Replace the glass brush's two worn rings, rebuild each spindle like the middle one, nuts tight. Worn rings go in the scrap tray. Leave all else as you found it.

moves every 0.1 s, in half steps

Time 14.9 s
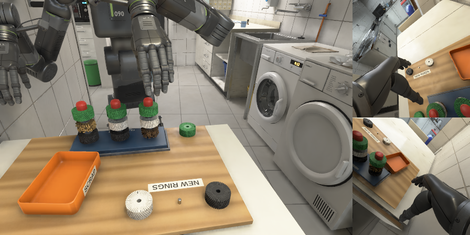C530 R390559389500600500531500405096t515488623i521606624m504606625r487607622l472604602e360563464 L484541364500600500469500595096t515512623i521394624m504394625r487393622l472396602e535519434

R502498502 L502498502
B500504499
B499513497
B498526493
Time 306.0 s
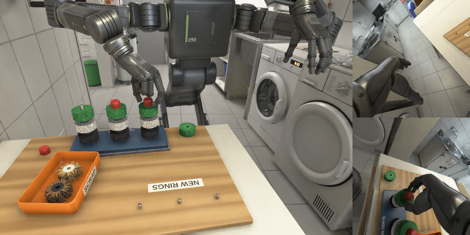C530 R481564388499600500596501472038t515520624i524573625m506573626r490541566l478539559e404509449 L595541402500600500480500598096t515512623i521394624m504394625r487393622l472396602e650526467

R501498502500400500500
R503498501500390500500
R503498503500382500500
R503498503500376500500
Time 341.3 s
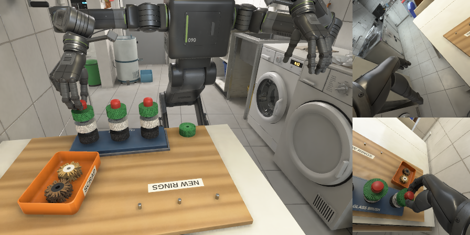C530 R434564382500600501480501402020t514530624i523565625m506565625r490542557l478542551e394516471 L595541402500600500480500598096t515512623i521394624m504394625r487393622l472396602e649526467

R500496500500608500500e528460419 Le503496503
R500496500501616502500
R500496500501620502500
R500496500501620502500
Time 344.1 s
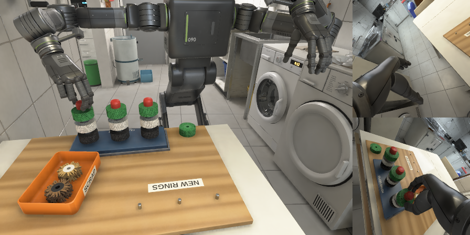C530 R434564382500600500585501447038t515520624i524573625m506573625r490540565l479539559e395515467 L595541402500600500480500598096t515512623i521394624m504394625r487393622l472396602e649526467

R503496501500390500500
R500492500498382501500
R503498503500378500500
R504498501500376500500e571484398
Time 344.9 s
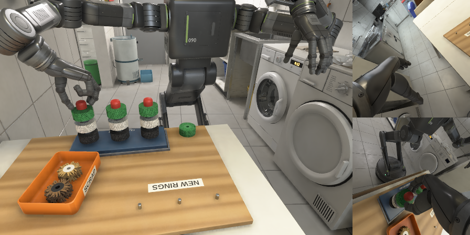C530 R434564382500600500574500567038t515520624i524573625m506573625r490540566l478539559e413507437 L595541402500600500480500598096t515512623i521394624m504394625r487393622l472396602e649526467

hold
hold
R503498501501504502500t500504500i500497500m500495500
R503498501501508502500t500510500i500491500m500490500
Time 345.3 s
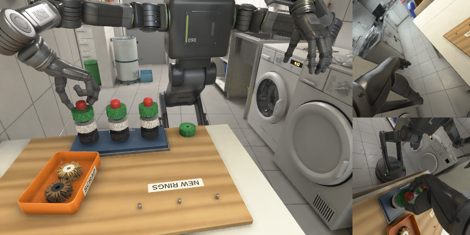C530 R434564382500600500575500566036t515521624i524572625m506572625r490540566l478539559e413507437 L595541402500600500480500598096t515512623i521394624m504394625r487393622l472396602e649526467

R501498502498512501500t500511500i500490500m500488500
R501498504498516501500t500509500i500491500m500495500
R501496504500524500500t501500500i500501501m500499500e487496517
R501498502500538500500t502506498i499500499m500497498r500500499l500500499
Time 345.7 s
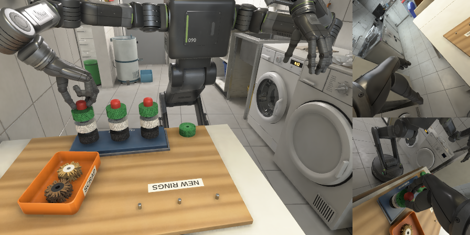C530 R434564382500600500582500557023t514527625i524565626m507565626r490540566l478539559e411507440 L595541402500600500480500598096t515512623i521394624m504394625r487393622l472396602e649526467

R499500503500568500500t503513496i499498498m499494497r500500497l501500497
R499498503500598500500t502515496i499494498m499492497
R499496504500616500500r500500497l501501497
R501496504498618501500i499493498m500492497r500500497l501500498
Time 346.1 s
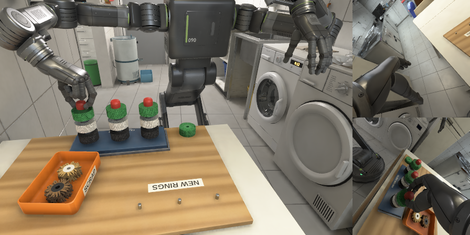C530 R434564382499600501600501496020t514530624i524566625m506565625r490540563l479540556e401510454 L595541402500600500480500598096t515512623i521394624m504394625r487393622l472396602e649526467

R501496504497610499500l500500498
R503496503497602499500m500491497r500500497l500500498
R503496501498596501500l500500498
R503496501498592501500i499493499r500501497l500501498
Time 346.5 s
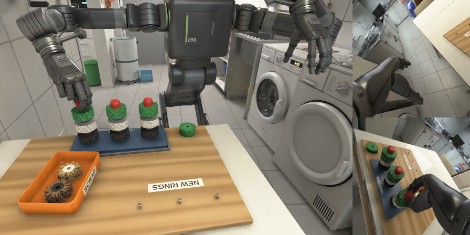C530 R434564382499600501570501429020t514529624i523565625m506564625r490540560l479540554e394516471 L595541402500600500480500598096t515512623i521394624m504394625r487393622l472396602e649526467

R501496502498588501500
R501496502498588501500
R503498501499588498500t502514496m500492497r500501498l500501498
R503498501499590498500
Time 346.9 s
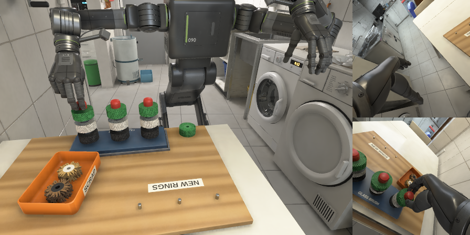C530 R434564382500600500514500401020t515529624i524565625m506564625r490541557l478541552e393518475 L595541402500600500480500598096t515512623i521394624m504394625r487393622l472396602e649526467

R503496501500596500500
R503496501501602502500r499502499e516474435
R502498499500608500500e528460419 Le500496500
R500498500500614500500
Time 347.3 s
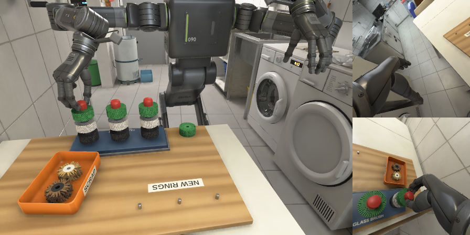C530 R434564382500600500454500411020t515529624i524565625m506564625r490543556l478541551e396513463 L595541402500600500480500598096t515512623i521394624m504394625r487393622l472396602e649526467

R500496500501618502500
R500498500501620502500e561460399
R500496500500620500500
R500496500500614500500
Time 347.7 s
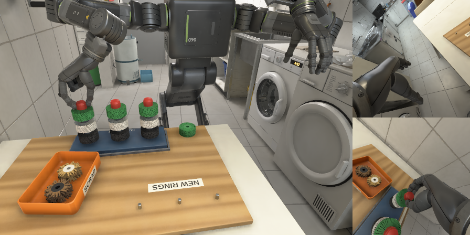C530 R434564382500600499401500487020t514528624i523564625m506563625r490543556l478541551e408505444 L595541402500600500480500598096t515512623i521394624m504394625r487393622l472396602e650526467

R501496502502576499500
R501496502502532499500
hold
hold
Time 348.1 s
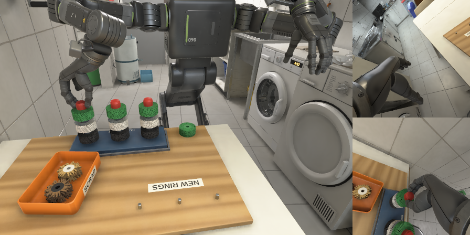C530 R434564382500600500402500521020t514528624i523564625m506563625r490543556l478541551e412505438 L595541402500600500480500598096t515512623i521394624m504394625r487393622l472396602e650526467

R501496502500494500500t502512497i499496499m500494498
R501496502500482500500t501505499i500499499m500498499
R499496503500442500500t500499500i500501500m500501500e473496532 Le499500498
R498498501500402500500t499499500i500501500m500501500
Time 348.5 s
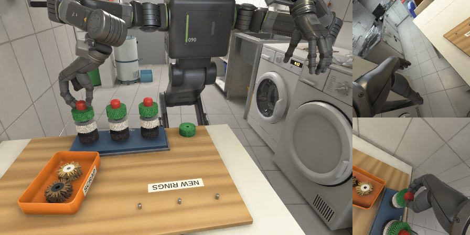C530 R434564382500600500400500502022t514527624i524565625m506564625r490543556l478541551e410505441 L595541402500600500480500598096t515512623i521394624m504394625r487393622l472396602e650526467

R501498502500380500500t499499500i500502500m500502500
R501498504500378500500t499499500i500502500m500502500
R501498502500380500500t500496500i500505500m500506500r500499501l500500501
R501498502500382500500t501494500i500506500m500507500r500498504l500499504
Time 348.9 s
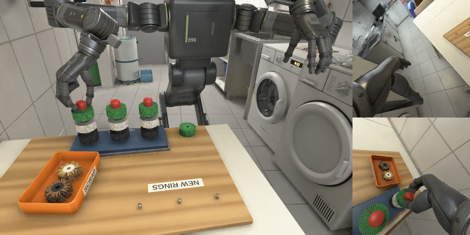C530 R434564382500600501434500425028t514525624i524568625m506567625r490543556l478542551e398511460 L595541402500600500480500598096t515512623i521394624m504394625r487393622l472396602e650526467

R501498502500390500500i500505500r500499503l500499503
R501496504499398498500i500503500m500503500r500499506l501498505
R501496502499406498500l501500503
R500498500499408498500r500500504l500500503
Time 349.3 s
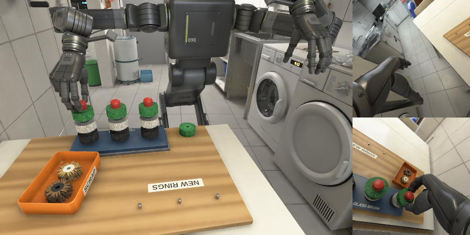C530 R434564382499600501503501400038t515520624i524573625m506573626r490541562l478540556e393518474 L595541402500600500480500598096t515512623i521394624m504394625r487393622l472396602e650526467

R500498500499410498500r500500502l500500502
R500498500499412498500r500500502
R502496499497412499500l501500501
R503498501498410501500l501500501
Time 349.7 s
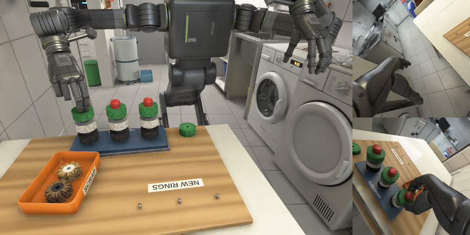C530 R434564382500600500563500422038t515520624i524573625m506573626r490541565l478540558e394517472 L595541402500600500480500598096t515512623i521394624m504394625r487393622l472396602e650526467

R503498501500406500500r500499501e514474442
R503496501500400500500
R503496501500392500500l500499501e538462411 Le503498501
R503500503500382500500 Le499508496
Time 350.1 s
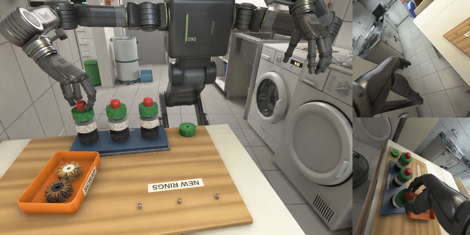C530 R434565382500600501598500483038t515520624i524573625m506573626r490540566l479539559e399511458 L595541402500600500480500598096t515512623i521394624m504394625r487393622l472396602e650525467

R502494499498378501500
R503496501500376500500
R503498503501398502500e560488423
R503498503501444502500
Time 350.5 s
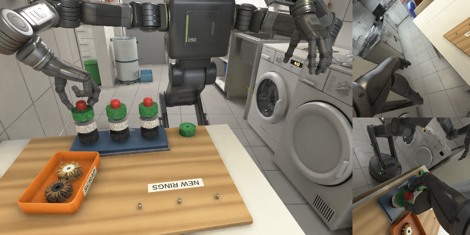C530 R434564381501600499583500555038t515520624i524573625m506573626r490540566l478539560e411507439 L595541402500600500480500598096t515512623i521394624m504394625r487393622l472396602e649526467

hold
hold
hold
hold
